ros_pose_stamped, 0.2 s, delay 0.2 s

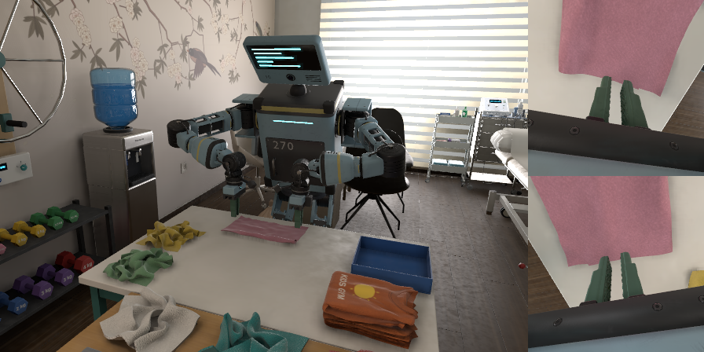R 399 -150 853, 1 1 -100, 100 0 1, 14. L 399 110 851, 1 0 -100, -100 -1 -1, 14. Base. Camera 1672 447 1420, -90 -34 -28, -36 93 2
right_pose: {position: {x: 0.3987, y: -0.1501, z: 0.8527}, orientation: {x: -0.708, y: -0.706, z: -0.008, w: 0.002}}
right_gripper: {position: 0.0138}
left_pose: {position: {x: 0.3992, y: 0.1099, z: 0.8513}, orientation: {x: -0.711, y: 0.703, z: -0.003, w: 0.001}}
left_gripper: {position: 0.0139}
base: {forward: 0.0000, left: 0.0000, turn_left: 0.000}

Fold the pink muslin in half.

right_pose: {position: {x: 0.3650, y: -0.1503, z: 0.8693}, orientation: {x: -0.708, y: -0.706, z: -0.007, w: 0.002}}
left_pose: {position: {x: 0.3654, y: 0.1094, z: 0.8677}, orientation: {x: -0.711, y: 0.703, z: -0.002, w: 0.001}}
